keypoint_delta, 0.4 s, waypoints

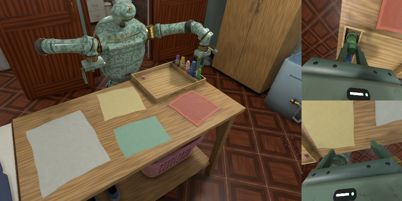R -315 615 933, 0 100 1, -85 0 -53, 110. L 343 658 1159, 1 100 -1, -84 0 -54, 26. Base. Camera 795, 0 64 77, 100 0 0

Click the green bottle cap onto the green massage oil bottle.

R500500500 L500510500522500514479500486 B500500500
